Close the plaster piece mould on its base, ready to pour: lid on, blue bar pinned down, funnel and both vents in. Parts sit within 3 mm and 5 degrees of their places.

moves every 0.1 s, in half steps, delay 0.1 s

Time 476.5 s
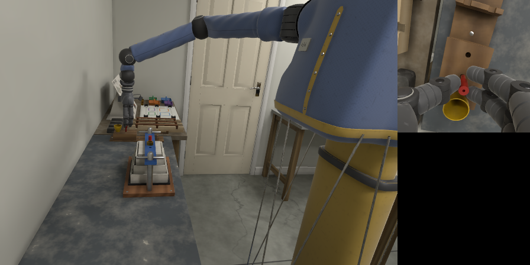C519 R407613591500600497537497407007t500484676i515513677m485514678e503478619

R530444444501514498500
R538446424499524498500
R545446409498532499500
R551450402501536498500e500488500
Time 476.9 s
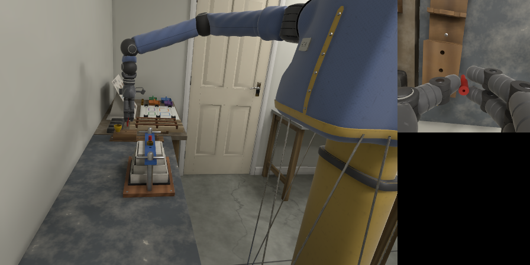C519 R415600576499600497520497402007t500484676i515513677m485514678e507474623

R553454401501538498500e495488496
R552456396501538498500e490490493
R552458396499538498500e487496488
R552460396499536498500e483496487
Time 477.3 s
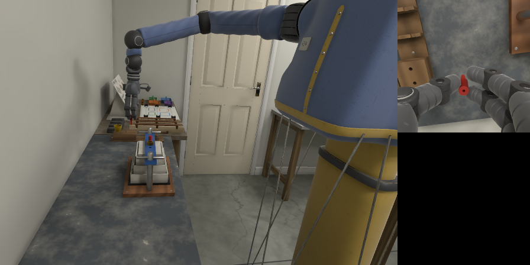C519 R424592558499600498496498400007t500484676i515513677m485514678e507471623

R553464394499536498500e477496479
R555466393499534498500e472496473
R553468394499532498500e469496470
R553468394501532498500e464494467
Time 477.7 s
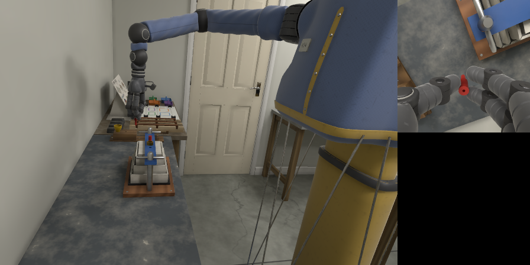C519 R436584533499600497468497405007t500484676i515513677m485514678e501469618

R553472393501532498500e459492461
R556476391499528498500e460498459
R555478393498524499500e455478446
R556484391498518499500e449444431
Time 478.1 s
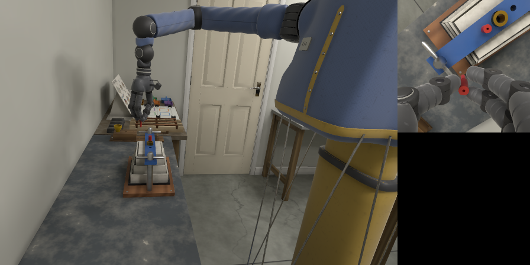C519 R446580514499600498451497413007t500484676i515513677m485514678e494468611

R555490393498512499500e447448423
R555500395e450480428
R549518408e455510433
R539536430
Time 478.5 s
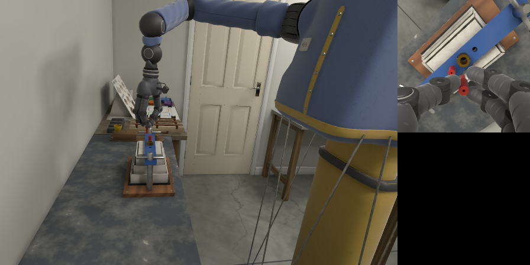C519 R457579491498600498445497417007t500484676i515513677m485514678e482459595

R525542455
R512534479
R504518493500500500500
R504506499
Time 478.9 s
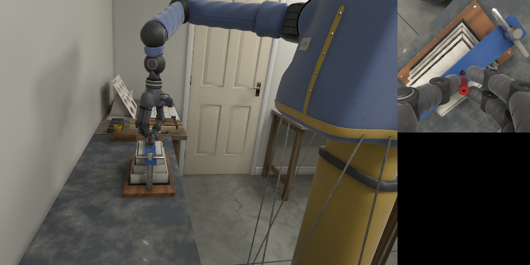C519 R461587484499600497445497417007t500484676i515513677m485514678e476464586

hold
hold
hold
R502502499499500502500
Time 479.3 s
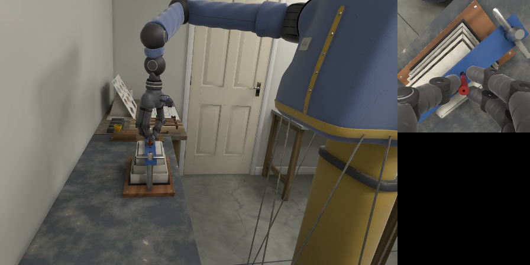C519 R461588484499600497445497417007t500484676i515513677m485514678e476465585

R504506499
R504508499501500502500
R502508499
R502506499
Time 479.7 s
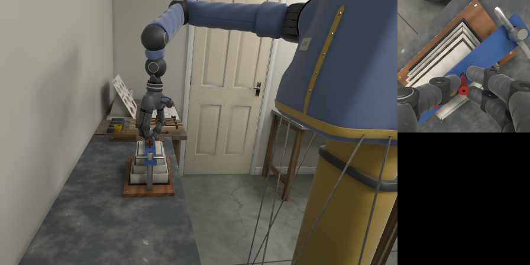C519 R461590484498600498445497417007t500484676i515513677m485514678e476465585

R502504499
hold
hold
hold
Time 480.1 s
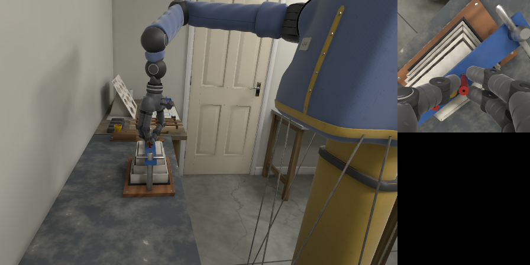C519 R461591484498600498445497417007t500484676i515513677m485514678e475466585

R503498497499500502500
R504500495
R503506497
R502510499
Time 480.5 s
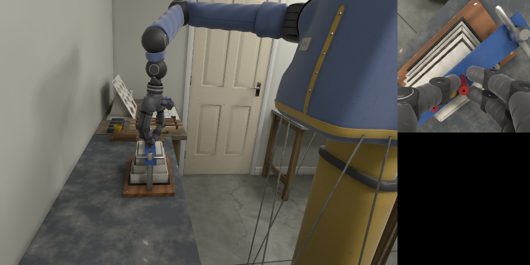C519 R461592483497600498445496417007t500484676i515513677m485514678e475467585

R502512499
R502514499
R502514499e500506500
R502510499
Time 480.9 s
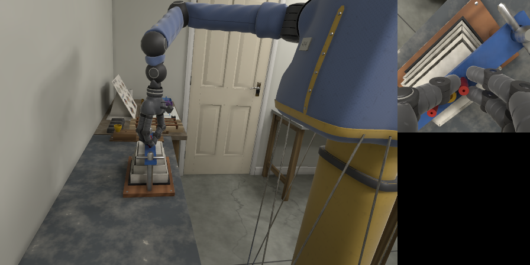C519 R461595483497600498445496417007t500484676i515513677m485514678e475469584

hold
hold
hold
Rm500498499
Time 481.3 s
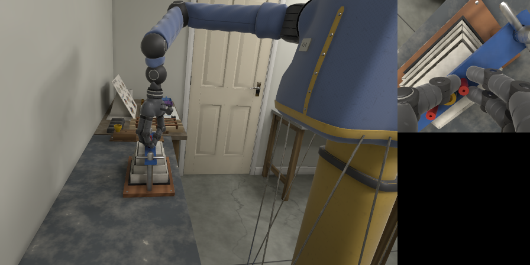C519 R461596483497600498445496417007t500484676i515513677m485514678e475469584

Rt500501500m500499500
Rt500499500i500501500m500501500
Rt500498500i500503500m500502500
Rt500496500i500504500m500504500
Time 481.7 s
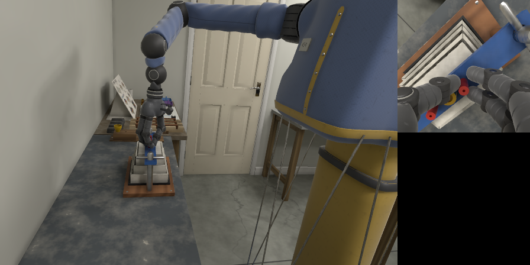C519 R461596483497600498445496417008t500484677i515513677m485515678e475469584

Rt500495500i500505500m500505500
Ri500505500m500505500
Rm500503500
Rt500499500i500502501
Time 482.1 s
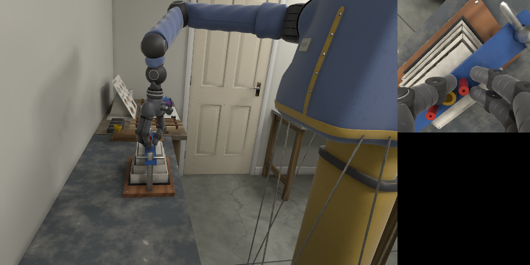C519 R461596483497600498445496417019t500479677i515519677m485520678e475469584

R502492499i500501501
R502484499
R503470497
R505462497
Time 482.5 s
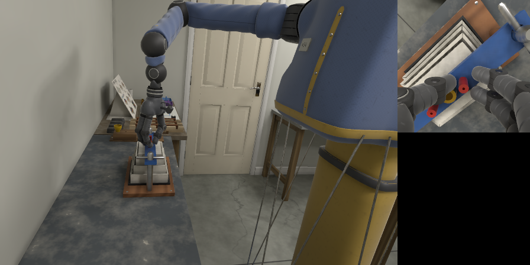C519 R461593483497600497445496417020t500478677i515520678m485521678e475467585

R504468499
R502478499
R501488498
hold
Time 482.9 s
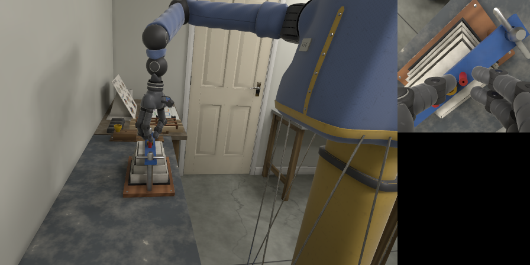C519 R461588483497600497445496417020t500478677i515520678m485521678e476465585

hold
hold
hold
hold
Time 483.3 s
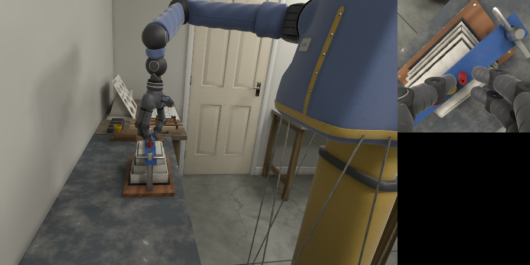C519 R461588483497600498445496417020t500478677i515520678m485521678e476465585

hold
R504498499
hold
hold
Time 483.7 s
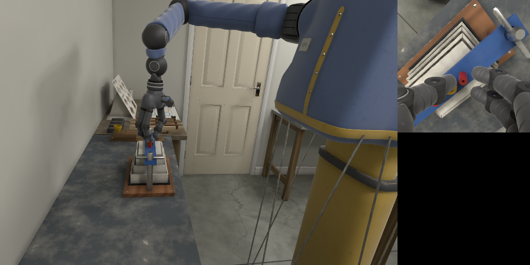C519 R461588484497600498445496417020t500478677i515520678m485521678e476465585

hold
R500488500t500492500i500508500m500508500
R496480507500502500500t500484500i500516500m500515500
R484476529500506500500
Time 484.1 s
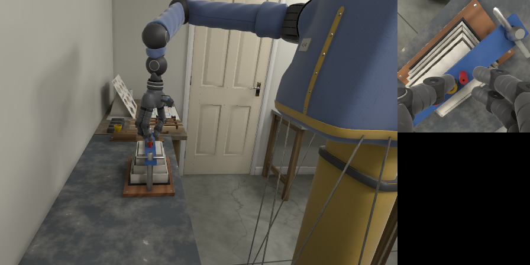C519 R461587484497600498445496417027t500474677i515524678m485524678e476465586

R471480552500508500500e530488548
R456488573500510500500e538492557
R448496587502512501500e542500564
R444508594502512499500e541510560
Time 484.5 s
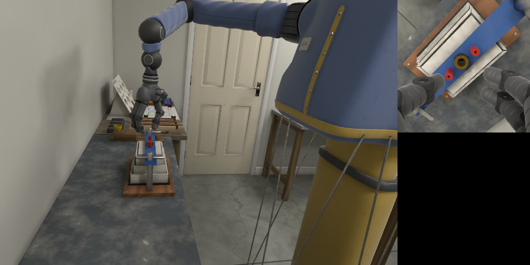C519 R453585496497600498439496421051t500463677i515536678m485535678e481462594

R442510594501512498500e542510558
R442516594502512501500e538512548
R442514594502510501500e535512543
R442516594502510501500e531516538
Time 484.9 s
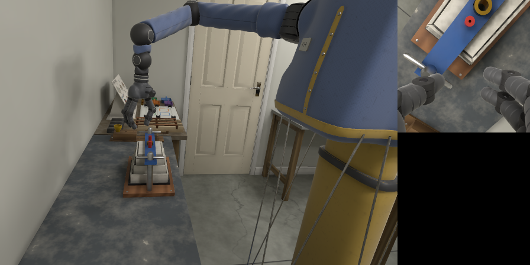C519 R441588517498600498433497426051t500462677i515536678m485536678e490464606

R442516594502510501500e525512530
R442520594502510501500e523512527
R443524592502510501500e517516519
R443522592502510501500e514516516
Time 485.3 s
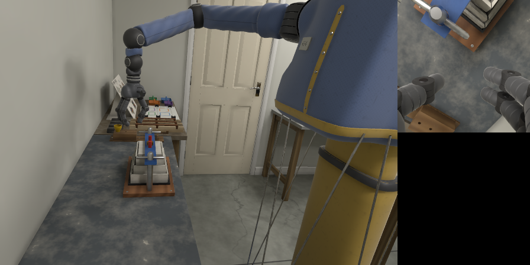C519 R428592537499600499427498431051t500462677i515536678m485536678e496466612

R443520592502510501500e509512511
R444524594502510501500e506514508
R445524592502512501500e498514499
R443522592502512501500
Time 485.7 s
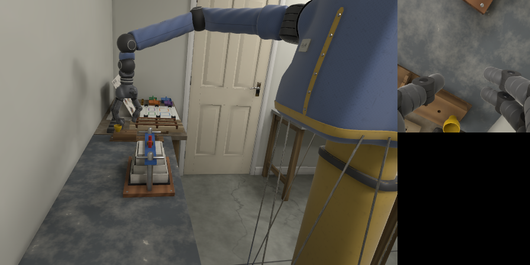C519 R415598557500600499423499437051t500462677i515536678m485536678e498469615

R445528590502510501500
R445530590501510502500
R446528587501510502500e481522480
R453526576502510501500e473520471
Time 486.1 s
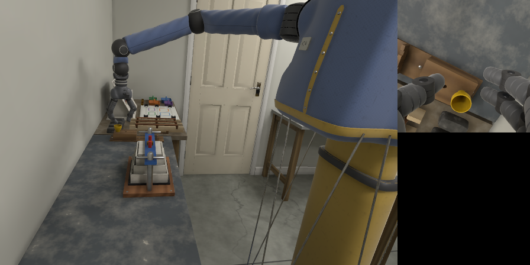C519 R403605577500600499418500443051t500462677i515536678m485536678e497472614

R462524560502508501500e471522471
R477520537502506501500
R486512519
R496504505
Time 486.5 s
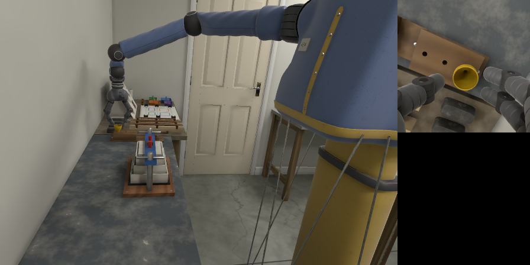C519 R396610589501600499415501448051t500462677i515536678m485536678e493475609

R502500499501500502500
R505496497
hold
hold
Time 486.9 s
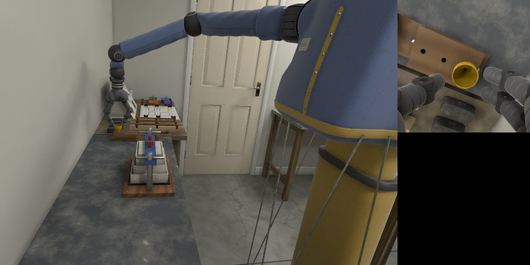C519 R395611590500600500415500448051t500462677i515536678m485536678e493476609

R503504497
R502512499
R502520499
R502526499
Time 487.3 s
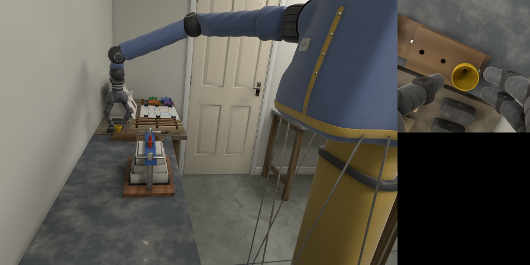C519 R395614589501600500415500448051t500462677i515536678m485536678e492477609

R502522499
R502514499
R503506497
hold
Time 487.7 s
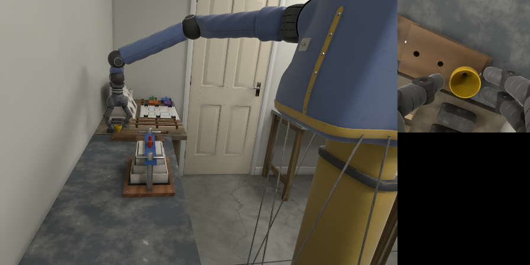C519 R395618589500600500415500448051t500462677i515536678m485536678e491480608

hold
R502494499
hold
hold
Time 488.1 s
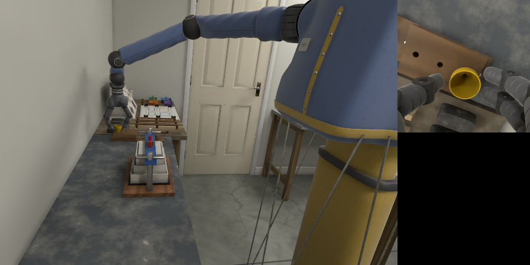C519 R395618589500600500415500448051t500462677i515536678m485536678e491480608

hold
R502494499
hold
hold
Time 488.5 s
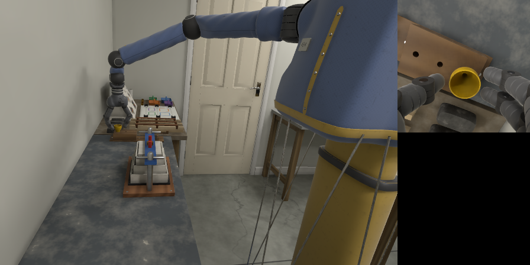C519 R395618589500600500415500448051t500462677i515536678m485536678e491480608

hold
Rt500505500i500494500m500494500
hold
Rt500505500i500494500m500494500
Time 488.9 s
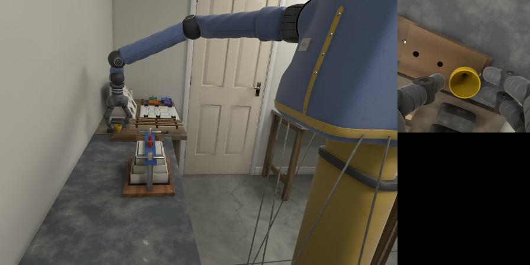C519 R395618589500600500415500448046t500465677i515534678m485533678e491480608

Rt500505500i500494500m500494500
Rt500505500i500494500m500494500
Rt500505500i500494500m500494500
Rt500502499i500498499m500498499
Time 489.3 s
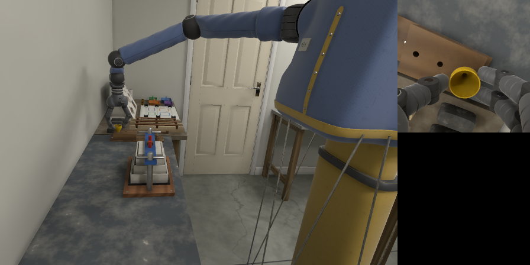C519 R395618589500600500415500448035t500469677i515528679m485527679e491480608

Rt500505498i500497498m500497498
R502490499
R502478499i500496499
R505462495m500496499
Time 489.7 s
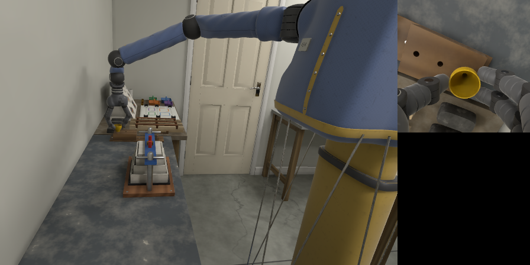C519 R395617589500600500415500448035t500470676i515528678m485527678e491480608

R509444492e503478503
R519434476e508470509
R533428449e512470516
R550434427e517476519
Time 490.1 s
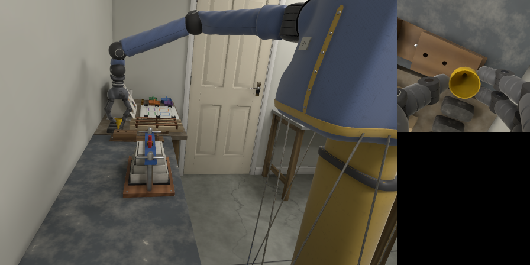C519 R397606586500600500415500448035t500470676i515528678m485526678e494474611

R558436414e513476512
R562442407e510480509
R563446403e507484506
R565452402e502486501
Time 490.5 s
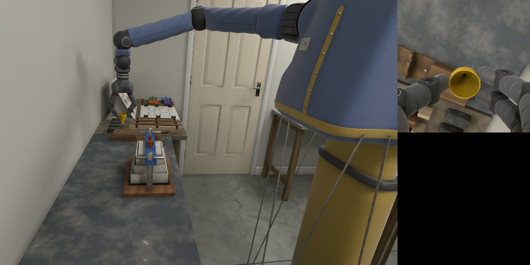C519 R409593568499600500415500448035t500470676i515528678m485526678e499468616

R563454402e499486498
R566456400e491490489
R566458398e489490488
R567460396e485488485
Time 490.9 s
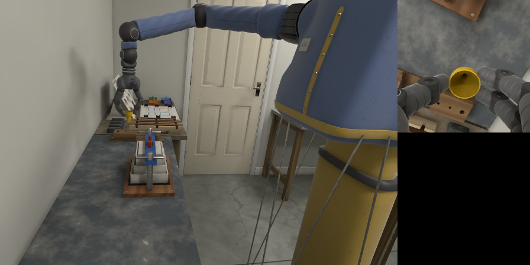C519 R424583546499600500415500448035t500470676i515528678m485526678e499463616

R569464397499502498500e479490477
R566466398e475490472
R567468396499500498500e471492469
R567474394e466470457
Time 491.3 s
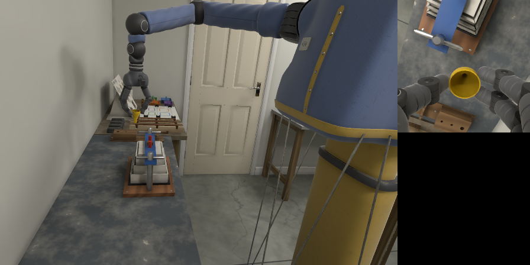C519 R437576524500600500414500448035t500470676i515528678m485526678e495460611

R569478397e464460450
R569484395e461474447
R569494397e458494444
R561514409e459508447
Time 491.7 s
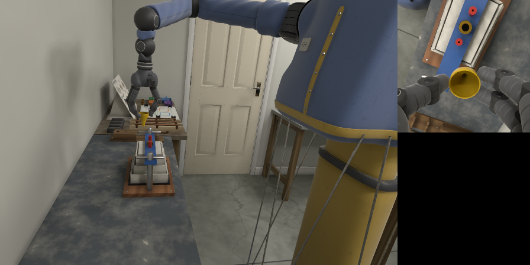C519 R451574503500600500415500448035t500470676i515528678m485526678e486454599

R549534431e466520457
R532540455
R517536478
R509522492
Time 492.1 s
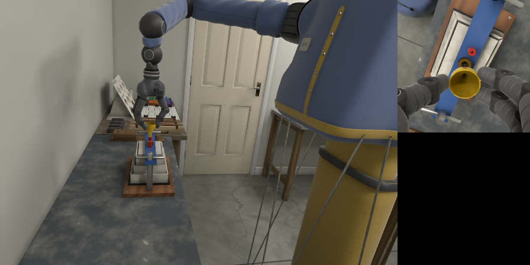C519 R458581493501600500415501448035t500470676i515528678m485526678e480457592

hold
hold
hold
hold
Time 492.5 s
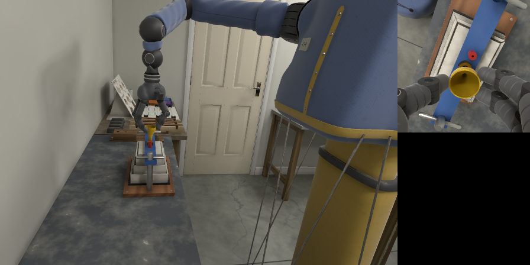C519 R458583492501600500415500448035t500470676i515528678m485526678e479459591

hold
hold
R502498499
hold
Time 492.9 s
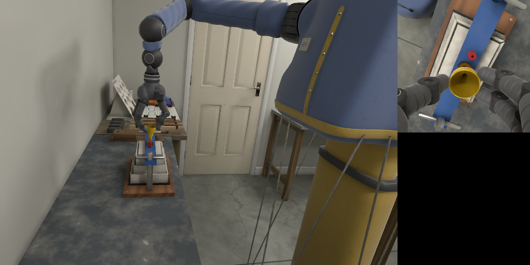C519 R458583492501600500415500448035t500470676i515528678m485526678e480459591

R502498499
hold
hold
R501502498
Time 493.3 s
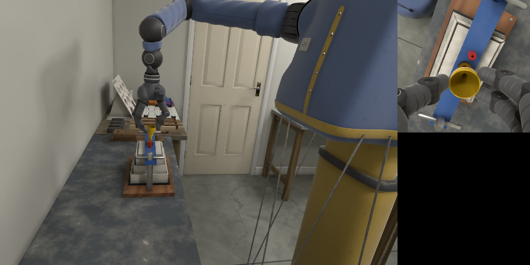C519 R458583492501600500415500448035t500470676i515528678m485526678e480459591

R500506500499500498500
R500508500
R502508501
R502506499
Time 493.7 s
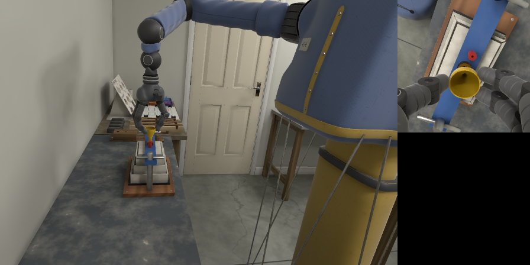C519 R458585493502600499415501448035t500470676i515528678m485526678e480460591

R503504497
hold
hold
hold
